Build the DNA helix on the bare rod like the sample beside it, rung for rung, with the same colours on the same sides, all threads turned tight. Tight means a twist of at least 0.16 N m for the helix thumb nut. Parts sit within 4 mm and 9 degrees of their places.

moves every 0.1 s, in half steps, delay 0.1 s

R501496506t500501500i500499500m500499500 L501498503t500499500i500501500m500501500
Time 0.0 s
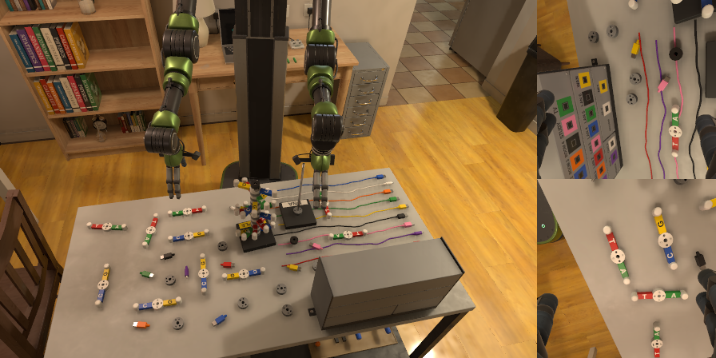C546 R429717457500600500496500400126t500425646i512574647m488574647e434631521 L542707431498588452503548588126t500575645i512426647m488426647e546645530

R501496498495506497500t500509500i500491500m500491500 L512480507495494504500t500491500i500509500m500509500
R501496487486518492500t500512500i500488500m500488500 L528452515485486512500t500488500i500512500m500512500
R504492474476532485500t500511500i500489500m500489500 L550418526475474522500t500489500i500511500m500511500
R510484469468542480500t500510499i500490499m500490499 L563390534465466530500t500489500i500511500m500511500
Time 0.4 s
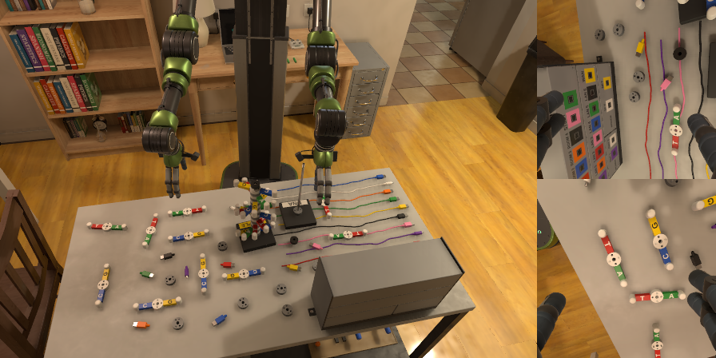C546 R430717454504600494488494401109t500436646i512562647m488562647e432634524 L546701433497584446494554584109t500564646i512438647m488438647e549650535

R514472469462548477500t500511500i500489500m500489500 L573376542457458535500t500489500i500511500m500511500
R516460474461552476500t500511500i500489500m500489500 L575370546455454538500t500489500i500511500m500511500
R521448478461552476500t500512500i500488500m500488500 L575370550454454540500t500489500i500511500m500511500
R523438481459552475500t500511500i500489500m500489500 L573370549453454539500t500489500i500511500m500511500
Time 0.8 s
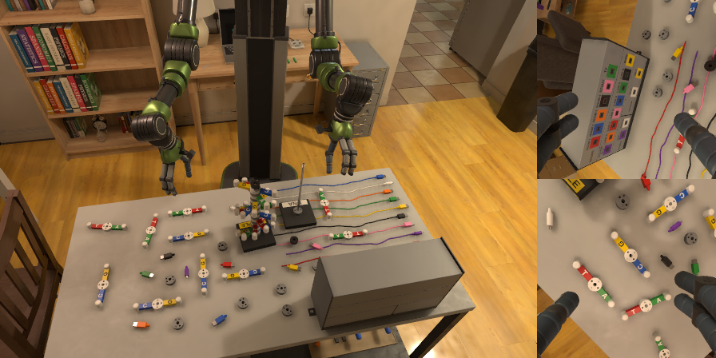C546 R433711448511594469457477413083t500449646i512549647m488549647e430647536 L559679440497567426461568563084t500551646i512450647m488450647e555659551

R528426484460552473500t500511500i500489500m500489500 L572372551453452539500t500489500i500511500m500511500
R532416489460552473500t500511500i500488500m500488500 L569372552453452539500t500489500i500511500m500511500
R536406491462552474500t500512500i500488500m500488500 L568370553452452541500t500489500i500512500m500512500
R536400494461550476500t500504499i500497499m500497499 L567370555452454541500t500499500i500501500m500501500
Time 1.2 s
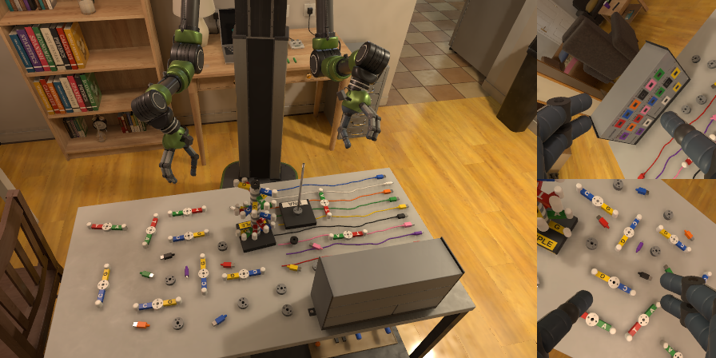C546 R438697445511582444429468438056t500463646i512536647m488536647e431657550 L571656448508544411432568528057t500538646i512463647m488463647e557664564

R539394498461550476500t500515497i500489498m500489498 L565370554452454541500t500490498i500508499m500508499
R540390499459550475500t500503500i500498500m500498500 L565370554453452539500t500495500i500505500m500505500
R540386499459552475500t500514497i500489498m500489498 L564368553453452539500t500490498i500508499m500508499
R540386499459552475500t500497501i500501501m500501501 L562368552453452539500t500479494i500517496m500517496
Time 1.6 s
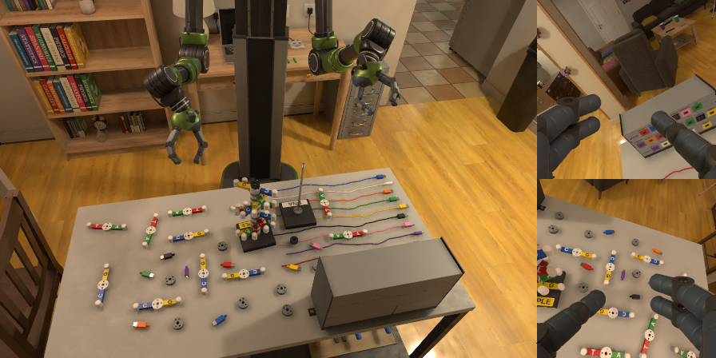C546 R445678444501566425410469471040t500472645i512529646m488529646e435663562 L583633457526522406415552489044t500530645i512470647m488470647e557667573

R538394500464546478500i500501501m500501501 L560366548453454539500t500501500i500501500m500501500
R533408499469538481500 L558368547454456537500i500496501m500496501
R522434499480526487500 L552378541460462532500
R512466500488514493500 L542396535468468525500
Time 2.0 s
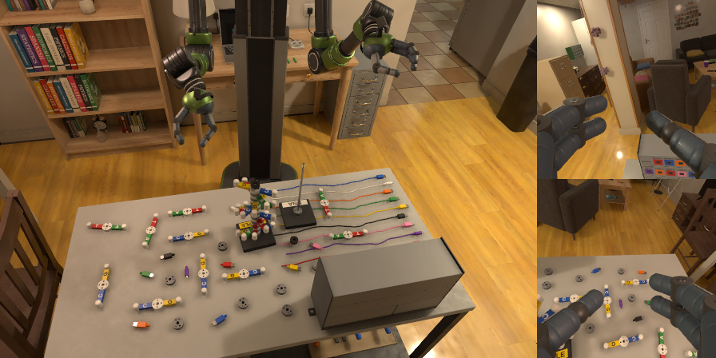C546 R450661443488552415403477500043t500469645i512529647m488529647e438665569 L594610465547506412414524456041t500530645i512471646m488471646e558667574

R502488501 L528428524479480515500
R499498502 L513460513489488507500
L505486508496496502500
L500496504
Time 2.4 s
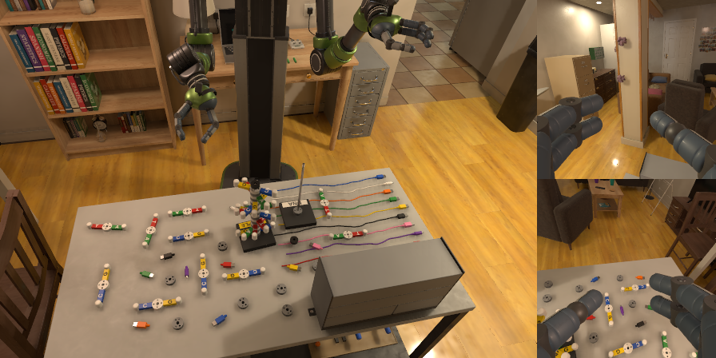C546 R451660443487550414402479502043t500469645i512530647m488530647e439665569 L598601468555502416417514446044t500531645i512470647m488470647e559666571

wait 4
R498498503 L498498503
hold
hold
hold
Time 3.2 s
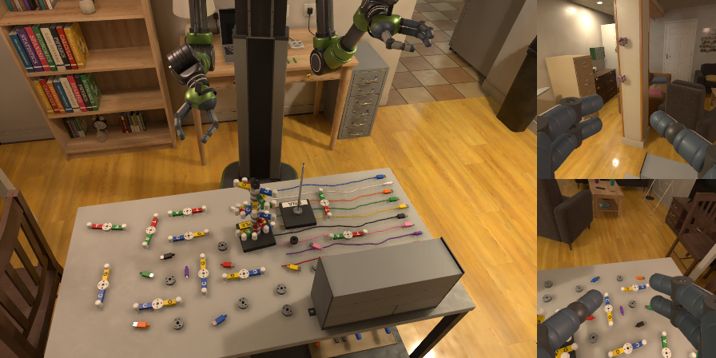C546 R451659443487550414402478502043t500469645i512530647m488530647e439665569 L598601468555502416417514446044t500531645i512470647m488470647e559666571

B501499501
B506493507
L498498503 B514482518
B524469531
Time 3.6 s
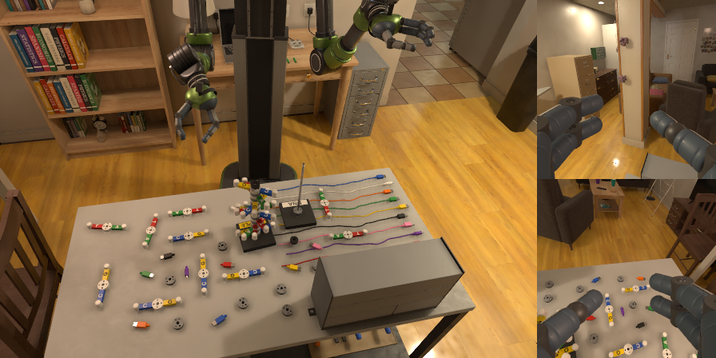C546 R453659441489550414402478500043t500469645i512530647m488530647e437665566 L600601469557502418418513444044t500531645i512470647m488470647e557666570

B532460541
B538454546
B539453547
B537456545
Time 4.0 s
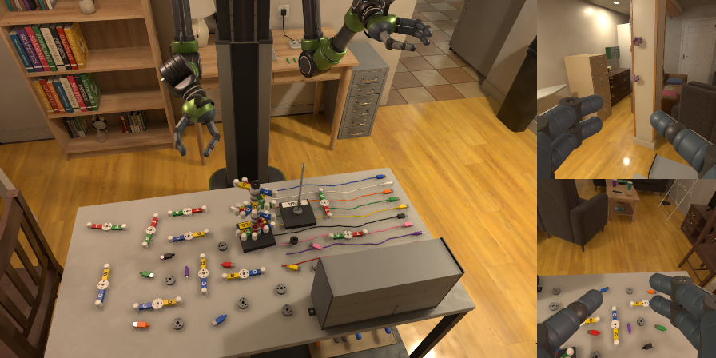C546 R454660421500550413403479488043t500469645i512530647m488530647e425665545 L596601468566502425426514434044t500531645i512470647m488470647e544666564

R509496505499500502500 B531463539
B523472530
B513484517
hold
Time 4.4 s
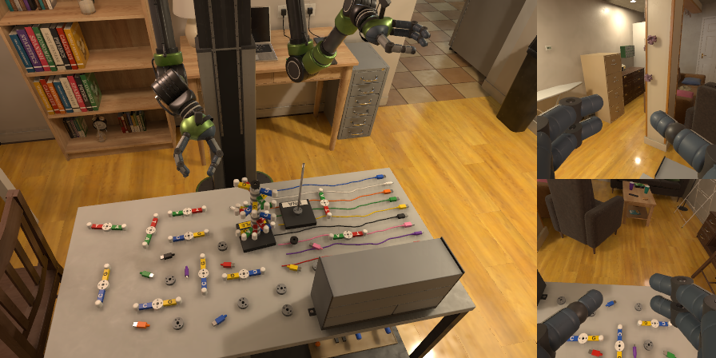C546 R460660408508550414405478479043t500469645i512530647m488530647e419665529 L597601467573502432432514428044t500531645i512470647m488470647e536666559

hold
hold
R499500502
hold
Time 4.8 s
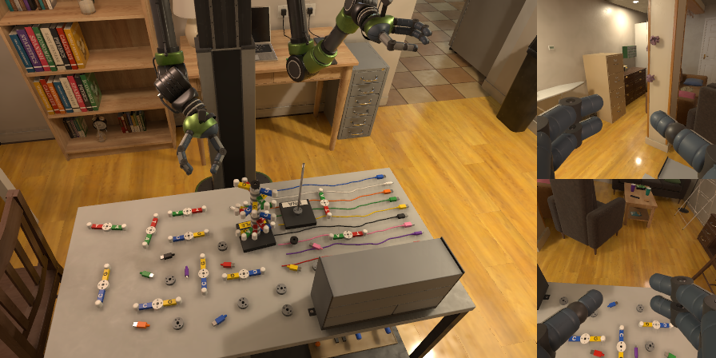C546 R461659410507550413405478479043t500469645i512530647m488530647e419665529 L598601469573502432432514428044t500531645i512470647m488470647e536666559

hold
hold
hold
hold
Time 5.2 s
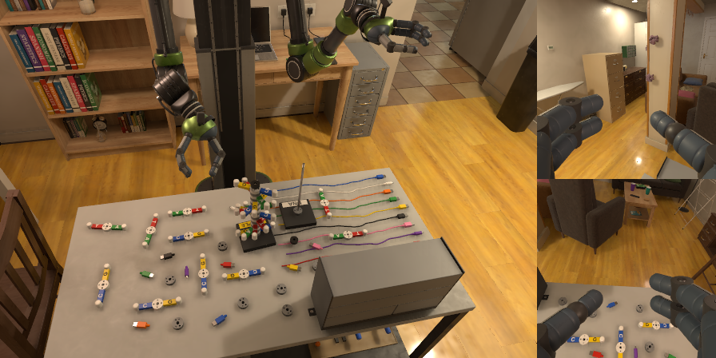C546 R460660409507550414405478479043t500469645i512530647m488530647e419665529 L597601467573502432432514428044t500531645i512470647m488470647e536666559

hold
hold
hold
L497500501
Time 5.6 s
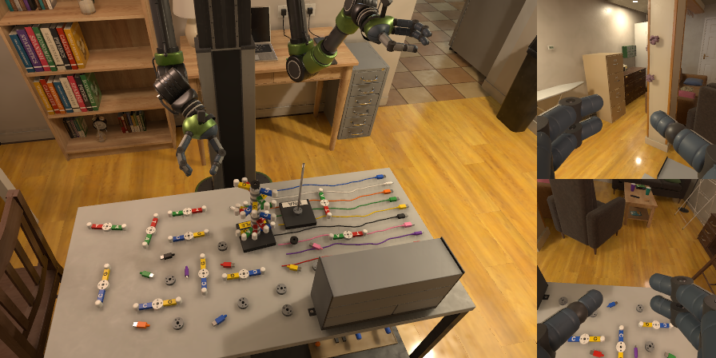C546 R460659409507550414405478479043t500469645i512530647m488530647e419665529 L598601468573502432432514428044t500531645i512470647m488470647e536666559

R497506501e501506498 L497504501e501506498
R498512503e501514498 L498512503e501514498
R498522503e501524498 L498522503e501524498
R498530503e501532498 L498530503e501532498
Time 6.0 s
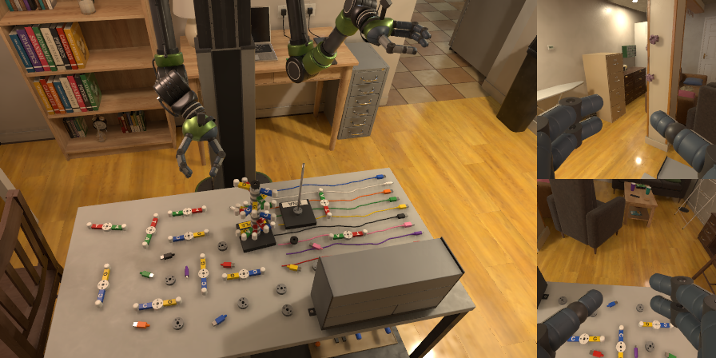C546 R460662409507550414405478479043t500469645i512530647m488530647e419667529 L597603468573502432432514428044t500531645i512470647m488470647e536668559

R499540502e501540498 L498538503e501542498
R499548502e501548498 L499548502e500548500
R499556502e500552500 L499556502e498552503
R499560502e499552502 L499560502e494554506
